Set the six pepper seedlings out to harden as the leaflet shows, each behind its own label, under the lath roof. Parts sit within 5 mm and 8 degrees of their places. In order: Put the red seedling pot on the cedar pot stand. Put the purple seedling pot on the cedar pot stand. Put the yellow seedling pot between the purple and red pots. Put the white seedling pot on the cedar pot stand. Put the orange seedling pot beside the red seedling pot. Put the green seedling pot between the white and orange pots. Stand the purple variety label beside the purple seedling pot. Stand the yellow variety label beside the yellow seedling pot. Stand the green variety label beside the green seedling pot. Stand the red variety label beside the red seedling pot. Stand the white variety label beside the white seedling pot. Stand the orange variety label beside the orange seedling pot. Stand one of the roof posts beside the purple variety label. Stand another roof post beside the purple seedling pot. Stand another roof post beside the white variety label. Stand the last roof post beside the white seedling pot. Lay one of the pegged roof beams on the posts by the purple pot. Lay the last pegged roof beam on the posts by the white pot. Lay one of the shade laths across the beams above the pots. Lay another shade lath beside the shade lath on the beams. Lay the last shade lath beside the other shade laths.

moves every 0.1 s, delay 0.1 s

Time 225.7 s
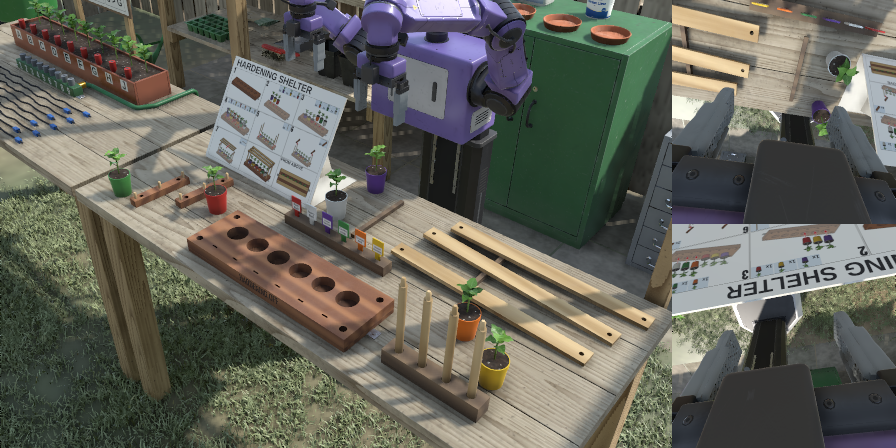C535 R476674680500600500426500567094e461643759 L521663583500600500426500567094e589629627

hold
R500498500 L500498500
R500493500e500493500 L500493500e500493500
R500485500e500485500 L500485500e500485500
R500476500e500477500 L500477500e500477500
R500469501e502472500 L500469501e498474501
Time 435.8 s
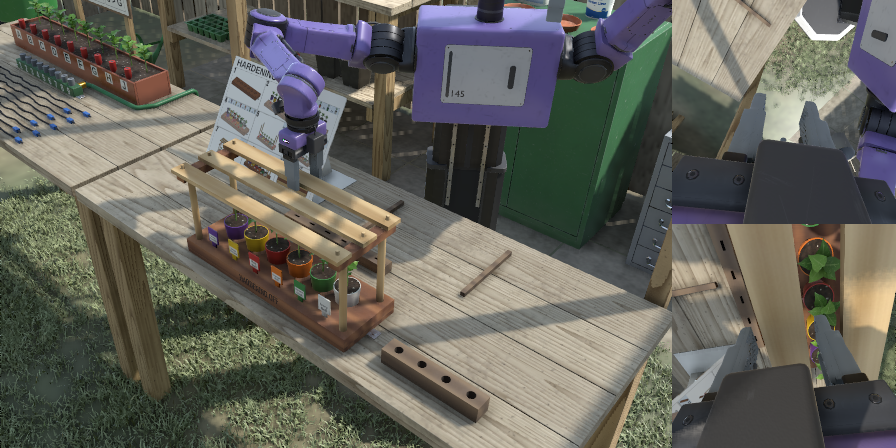C535 R481691562500600500433500426058e456638643 L605610585500600500528500596036e676594608

R489465506
R477456512
R460453521
R446455529
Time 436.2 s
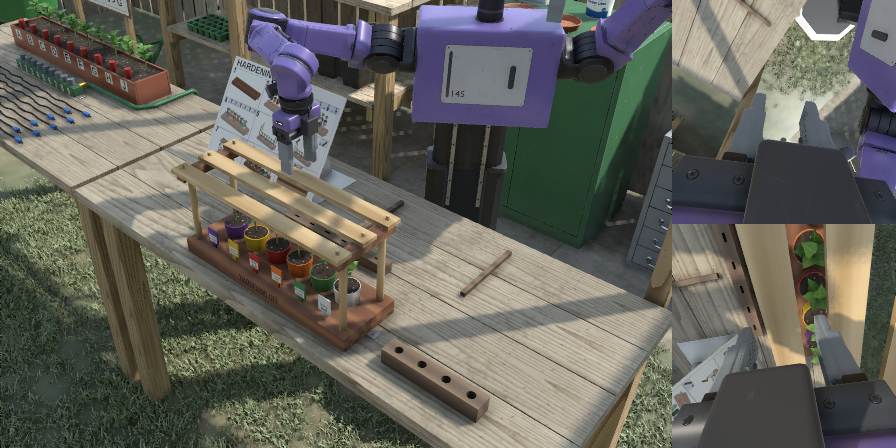C535 R476680564500600500433500426058e456638645 L605611585500600500528500596036e676594608

R437459534
R435463535
R440468532
R449473527
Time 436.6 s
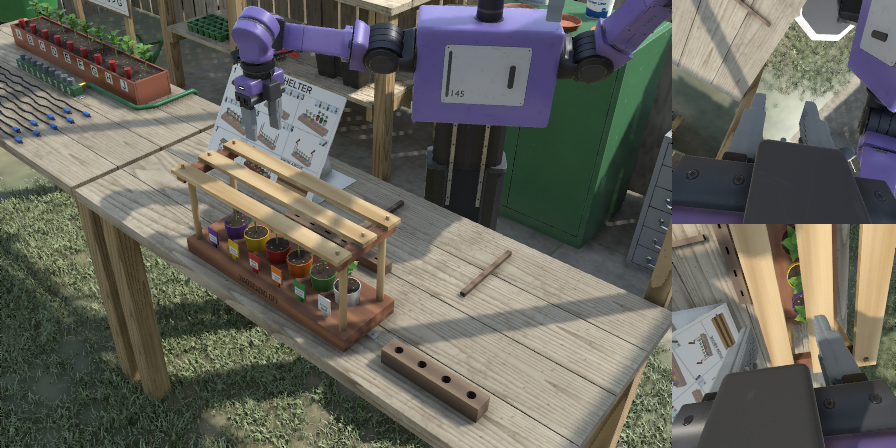C535 R457666575500600499433500426058e454642652 L605610585500600500528500596036e676594608

R461479520
R472485515
R483491509
R492496504500500500500
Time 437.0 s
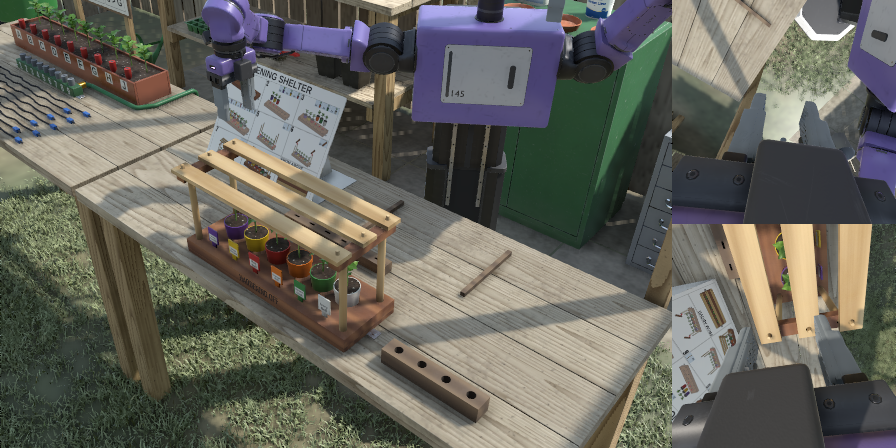C535 R444659582500600500433500426058e454644655 L605610585500600500528500596036e676594608

hold
R500500500
hold
hold
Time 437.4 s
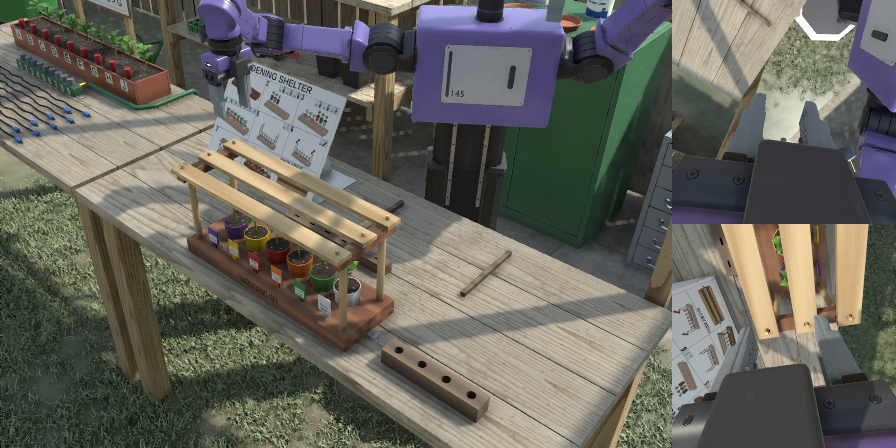C535 R443659582501600499433500426058e454644655 L605610585500600500528500596036e676594608

hold
hold
hold
hold
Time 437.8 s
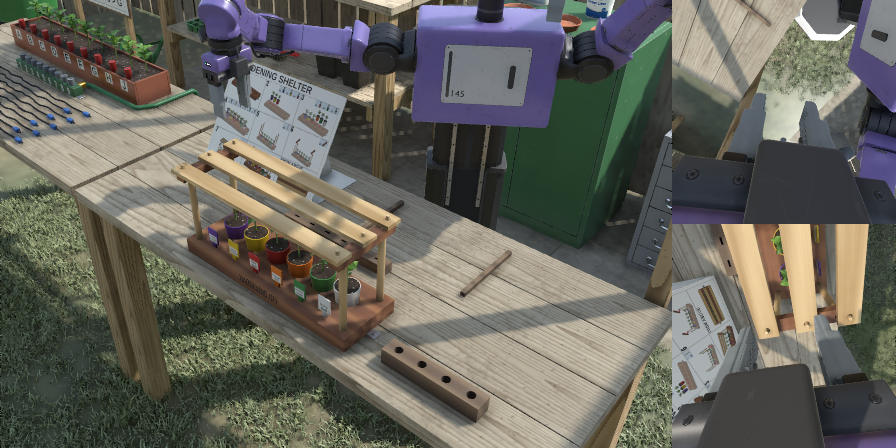C535 R443659582500600500433500426058e454644655 L605610585500600500528500596036e676594608

hold
hold
hold
hold
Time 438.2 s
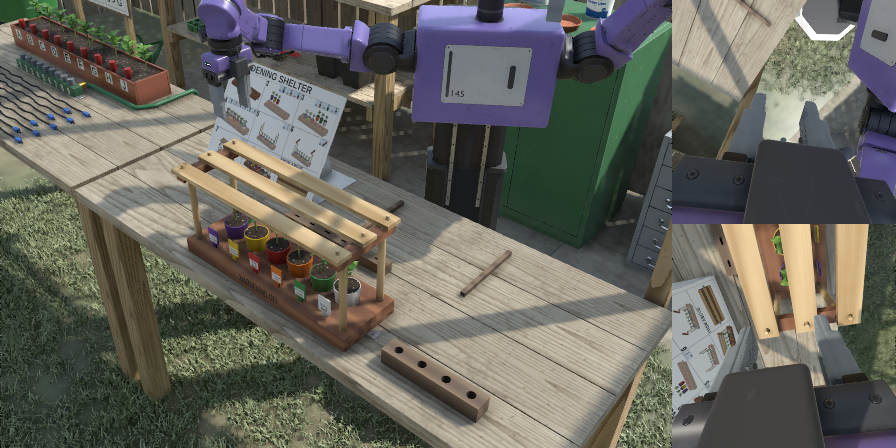C535 R443659582500600500433500426058e454644655 L605610585500600500528500596036e676594608

done
